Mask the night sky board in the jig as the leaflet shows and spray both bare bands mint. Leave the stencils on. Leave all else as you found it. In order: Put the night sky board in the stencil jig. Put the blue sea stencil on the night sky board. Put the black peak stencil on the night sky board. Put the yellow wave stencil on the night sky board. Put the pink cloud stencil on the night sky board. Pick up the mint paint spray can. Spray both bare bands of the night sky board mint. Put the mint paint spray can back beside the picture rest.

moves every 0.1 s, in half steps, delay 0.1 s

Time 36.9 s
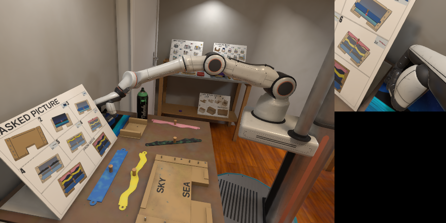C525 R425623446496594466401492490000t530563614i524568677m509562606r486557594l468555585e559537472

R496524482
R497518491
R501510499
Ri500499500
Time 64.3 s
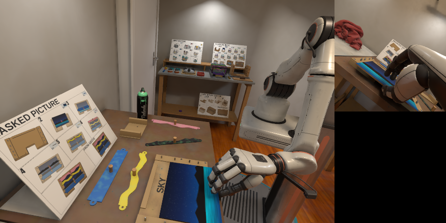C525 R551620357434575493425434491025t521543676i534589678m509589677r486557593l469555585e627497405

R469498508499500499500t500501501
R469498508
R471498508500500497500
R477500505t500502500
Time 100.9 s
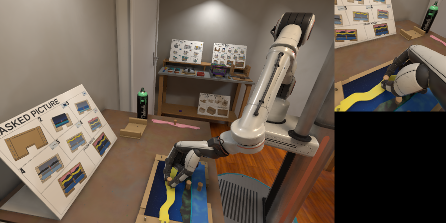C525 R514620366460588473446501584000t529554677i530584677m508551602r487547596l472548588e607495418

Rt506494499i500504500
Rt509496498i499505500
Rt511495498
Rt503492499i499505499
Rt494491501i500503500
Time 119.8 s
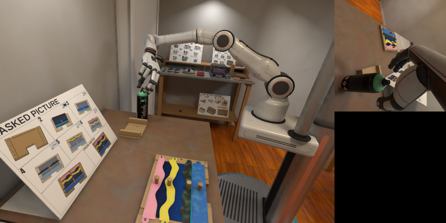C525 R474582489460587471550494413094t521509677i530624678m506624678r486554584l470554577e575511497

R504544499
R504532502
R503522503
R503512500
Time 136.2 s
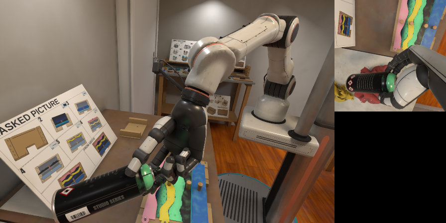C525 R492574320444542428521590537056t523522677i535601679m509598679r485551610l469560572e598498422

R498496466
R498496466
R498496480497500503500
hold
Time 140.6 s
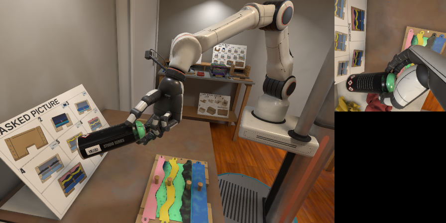C525 R483573365445542428521591537056t523522677i535601679m509598679r485551610l469560572e601484444

R506496530
R508496529
R506498530
R506496530
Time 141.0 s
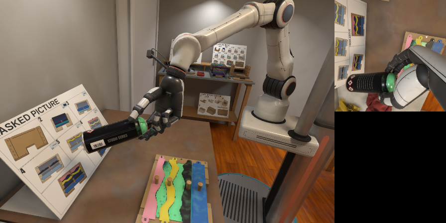C525 R484573371445542428521591537056t523522677i535601679m509598679r485551610l469560572e603482447

R506496530
R506496530
R508498531
R508496529
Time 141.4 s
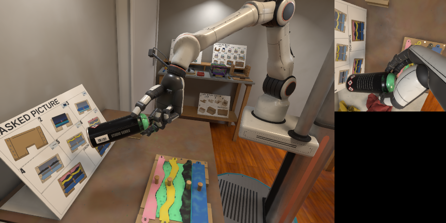C525 R484573378445542428521591537056t523522677i535601679m509598679r485551610l469560572e605480450

R506496530
R506496530
R506498530
R505496528
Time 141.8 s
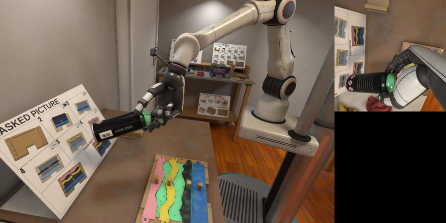C525 R485573384445542428521591537056t523522677i535601679m509598679r485551610l469560572e607478452

R506496530
R508496531
R508496531
R506496533
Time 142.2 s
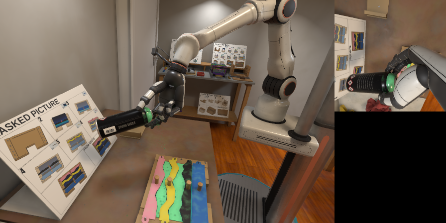C525 R486573390445542428521591537056t523522677i535601679m509598679r485551610l469560572e609477455

R507498537
R508496534
R505496523
R503496509
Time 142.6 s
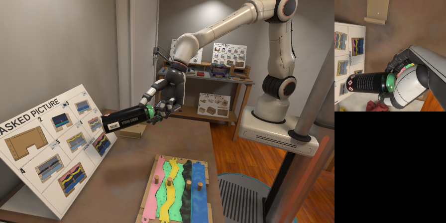C525 R487573397445542428521591536056t523522677i535601679m509598679r485551610l469560572e611476457

hold
hold
Rr501498493
hold
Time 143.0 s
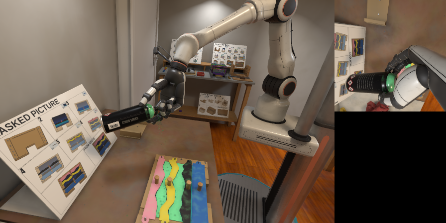C525 R487573397445542428521591537056t523522677i535601679m509598679r485551610l469560572e611475458

hold
Rm500487496r501500499
Rt499529495r501500497
Rr501500496
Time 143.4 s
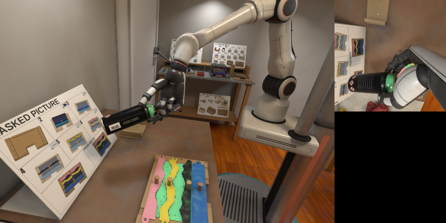C525 R487573397445542428521591537056t524521677i535600679m509596678r486550603l469560572e611475458

hold
hold
hold
R501496516496506496500t499514498i498492498m500495498r499507493l501496511
R499498531493514490500t499525496i498487497m500490497r499506492l501497508
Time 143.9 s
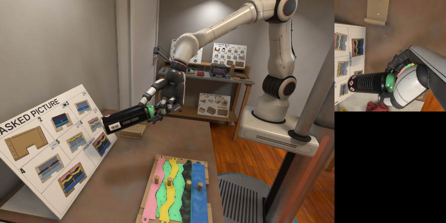C525 R487573397445542428521591537056t523521677i535600679m509597678r487550600l469560572e611475458

R496500548491520484500t500534494i497483496m499486495r499503492l500499503
R496500556488524481500r500500496l500501497
R494500561486526480500t501533494m500485495r500500496l501501497
R493500559486526480500i498482496r500500496l501501497
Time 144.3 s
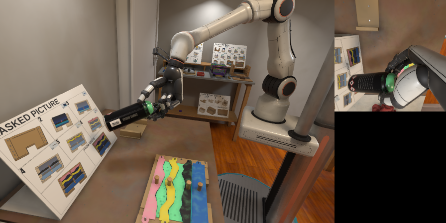C525 R486574407440544434537589527056t523522677i534601679m508597678r486555590l470557578e610476460

R493500559488526478500r500501496l500501497
R496500559488526478500r500501496l500501497
R493500562486526480500r500501496l500501497
R493500562486526480500
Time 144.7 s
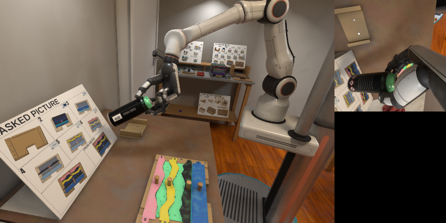C525 R484575420436550442555583509056t523522677i535601679m509597678r486556585l470559575e606477463

R493500559488526478500r500501497
R493500559488526478500
R493500559486526480500r499502499
R493500559486526480500
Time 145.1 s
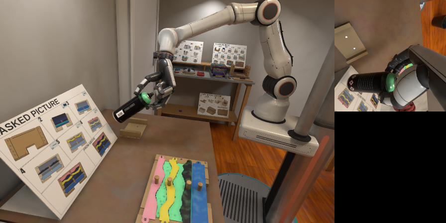C525 R482576434434556450569571489056t523522677i535601679m509597678r487556582l470559573e601480468

R493500559488526478500r499502499
R491498561489526480500
R491498561488526481500
R493500559486526480500r500502499
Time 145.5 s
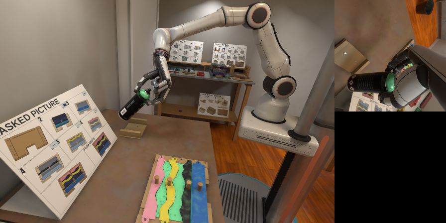C525 R480576447435563458576556468056t523522677i535601679m509597678r486558581l469559573e595483473

R493500559488526478500
R490498559489526480500
R491498561488528481500r499502499
R491500561486526480500
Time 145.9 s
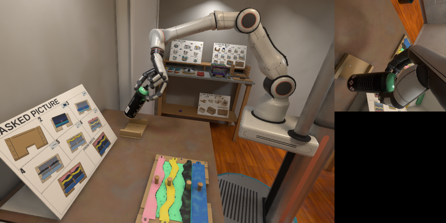C525 R477577460439571464576539448056t523522677i535601679m509597678r486560580l469559572e589489479

R491500561488526478500
R491500561489526480500
R493500559488526481500
R491500561486528480500
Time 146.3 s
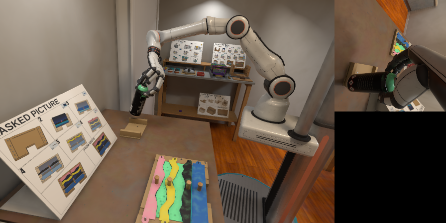C525 R475578474446578469569520430056t523522677i535601679m509597678r485561580l469559572e583496486

R490500562488528478500
R490502562489526480500
R491510558489524483500
R493520551491522484500
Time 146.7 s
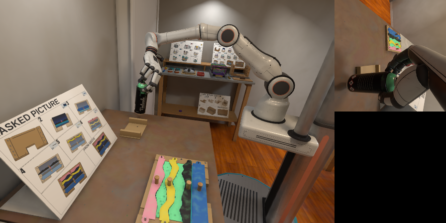C525 R473579487454584472555502417056t523522677i535601679m509597678r485561580l469559572e577506495

R496536531495514491500
R500548511497506497500
R501546501
R503532500
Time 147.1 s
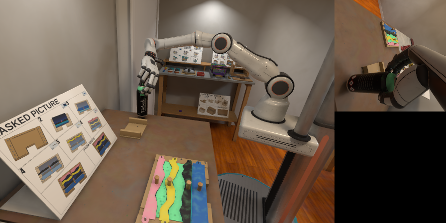C525 R472587494459587472545493411056t523522677i535601679m509597678r485561580l469559572e574515500

R503512500
hold
hold
hold
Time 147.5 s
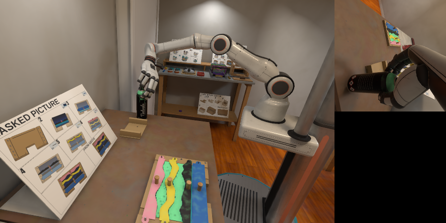C525 R472592494458586472545493411056t523522677i535601679m509597678r485561580l469559572e573516500

hold
hold
R504496499501500499500
hold
hold
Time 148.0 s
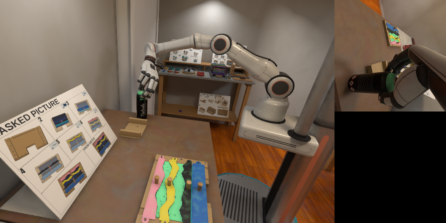C525 R472592494459587473545494411056t523522677i535601679m509597678r485561580l469559572e573516500

hold
R504500502
R504502502
R503496500
hold
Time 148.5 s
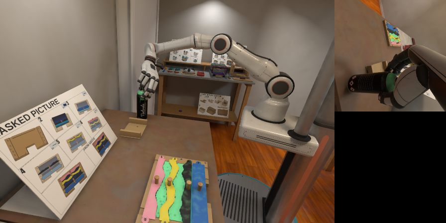C525 R472592494459587473545494411056t523522677i535601679m509597678r485561580l469559572e573516500

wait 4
R503498500t502527496i497485497m500488497
Rt501510499i499494499m500495499l500501500
Rt500499500i500501500m500501500l500500501
Rt500499500i500501500l500499500
Rt500499500i500502500m500502500l500499500
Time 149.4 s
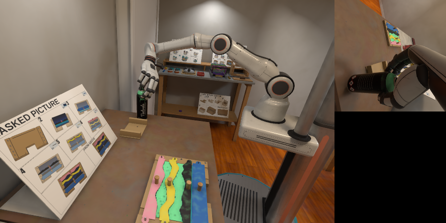C525 R472592494459587473545494411059t523520677i535602679m509598678r485561580l469560573e573516500

Rt500499500i500502500m500502500
Rt499496500i500506500m500506500r500499501l501500501
Rt498492499i499512499m500515499r501497505l502497504
Rt498489499i499515499m500519499r501495507l501498508
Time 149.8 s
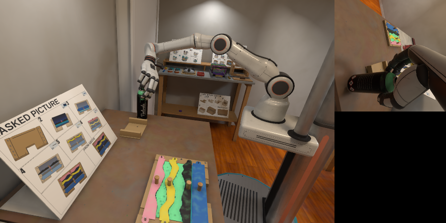C525 R472592494459587473545494411067t523517677i535607679m509603678r485561580l469559573e573516500

Rt499487500i499516500m500519500r500498508l500499505
Rt500486500i500516500m500518500r500499505l500499503
Rt500486500i500516499m500517500r500500503l501500502
Rt500489500i500513499m500513500r500500503l501500502
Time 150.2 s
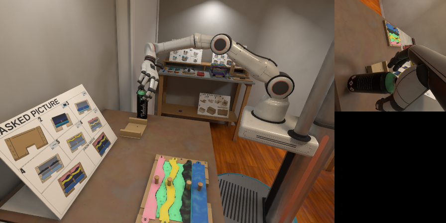C525 R472592494459587473545494411107t522500677i534628679m509628678r486557589l469556580e573516500

Rt500495500r500500503l501500502
Rt500501500r500500503l500500502
Rr500500503l500500502
Rl500500502
hold
Rl501499501
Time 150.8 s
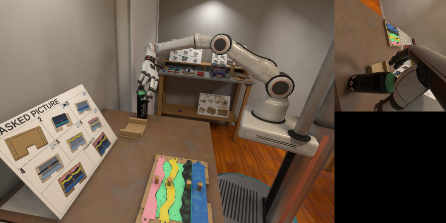C525 R472592494459587473545494411122t522495677i534638678m509638678r486557594l469556584e573516500

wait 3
R501496501
R503476500
R503454500
R504434502
R504426502
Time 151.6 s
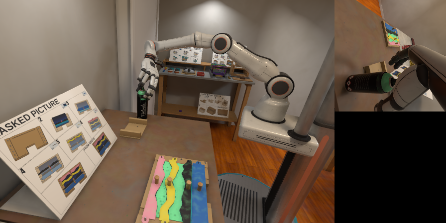C525 R472587494459587473545494411122t522495677i534638678m509638678r486557594l470555584e574515500

R510422499
R521426496
R547436491
R573452486
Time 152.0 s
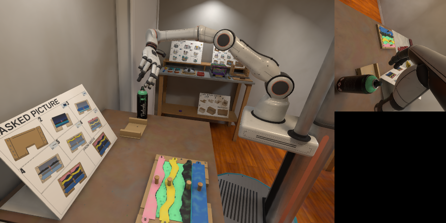C525 R474571494458587473545494411122t522495677i534638678m509638678r486557594l470555584e577509499

R590464484
R595474484
R598480484
R594482486
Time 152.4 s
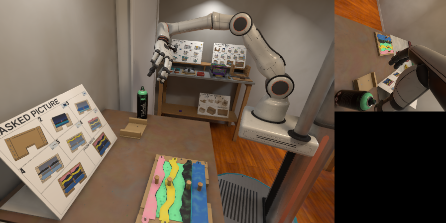C525 R491563491457586473545495411122t522495677i534638678m509638678r486557594l470555584e593489493

R578486487
R557490490
R531496495
hold
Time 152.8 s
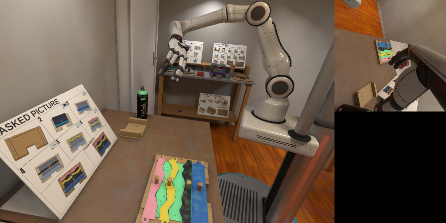C525 R508560488457586473545495411122t522495677i534638678m509638678r486557594l470555584e607479488

hold
hold
R503498500
hold
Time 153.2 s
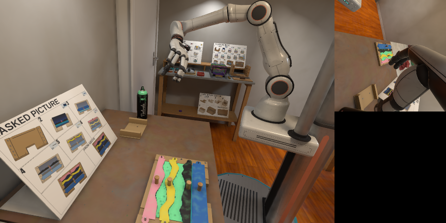C525 R509560488458587473545494411122t522495677i534638678m509638678r486557594l470555584e607479488

hold
hold
hold
hold
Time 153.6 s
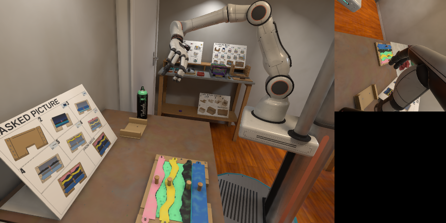C525 R509560488459587473545494411122t522495677i534638678m509638678r486557594l470555584e607479488

hold
hold
hold
hold
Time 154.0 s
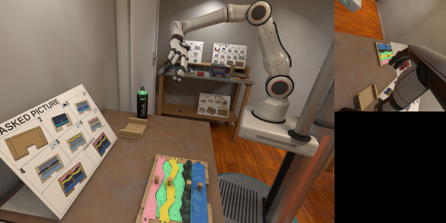C525 R509560488459587473545494411122t522495677i534638678m509638678r486557594l470555584e607479488

done
